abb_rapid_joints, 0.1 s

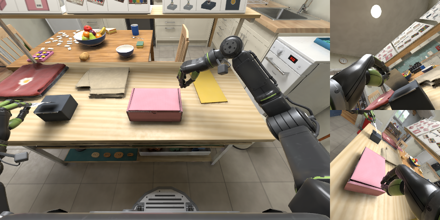R joints 65 31 -44 84 89 -78 -34, 544 -86 944, 6 17 -98, 26 95 17, 0, tips 15 44 123, 21 55 125, 4 51 125, -12 51 122, -28 53 109. L joints -19 25 49 111 117 -27 -74, 409 524 950, 94 7 -35, -35 -2 -94, 0, tips 15 -43 123, 25 -52 125, 6 -52 125, -10 -43 56, -22 -42 51. Torso joints 338. Base. Head 0 50. Camera 99 1 1302, 64 0 -77, 0 -100 0
T_ROB_R: MoveAbsJ [64.9,30.6,-43.7,84.1,88.6,-78.3,-33.5], vmax, fine, tool0;
T_ROB_R: g_MoveTo 0.0;
T_ROB_R: Set_thumb [14.9,44.4,123.5];
T_ROB_R: Set_index [21.1,54.6,125.3];
T_ROB_R: Set_middle [3.6,51.4,124.5];
T_ROB_R: Set_ring [-12.4,50.6,121.6];
T_ROB_R: Set_little [-27.7,53.0,109.3];
T_ROB_L: MoveAbsJ [-19.4,24.9,48.8,110.6,116.9,-26.8,-74.1], vmax, fine, tool0;
T_ROB_L: g_MoveTo 0.0;
T_ROB_L: Set_thumb [15.3,-43.3,123.3];
T_ROB_L: Set_index [24.8,-52.3,124.7];
T_ROB_L: Set_middle [5.9,-52.2,124.9];
T_ROB_L: Set_ring [-9.9,-42.8,55.7];
T_ROB_L: Set_little [-21.9,-42.0,51.1];
Set_torso [337.8];
Set_base [0.0,0.0,0.0];
Set_head [0.0,50.0];

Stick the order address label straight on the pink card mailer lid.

T_ROB_R: MoveAbsJ [65.0,30.6,-43.6,84.1,88.6,-78.4,-33.5], vmax, fine, tool0;
T_ROB_R: Set_thumb [15.5,47.0,123.1];
T_ROB_R: Set_index [20.8,52.9,125.2];
T_ROB_R: Set_middle [3.7,50.7,124.2];
T_ROB_R: Set_ring [-12.4,50.5,121.7];
T_ROB_L: MoveAbsJ [-25.0,29.6,46.0,118.1,112.2,-16.5,-64.7], vmax, fine, tool0;
T_ROB_L: Set_thumb [20.4,-77.8,102.6];
T_ROB_L: Set_index [18.8,-34.0,114.9];
T_ROB_L: Set_middle [4.5,-32.2,112.1];
T_ROB_L: Set_ring [-10.0,-43.1,55.5];
T_ROB_L: Set_little [-21.6,-42.0,51.2];
Set_base [0.1,0.0,0.0];
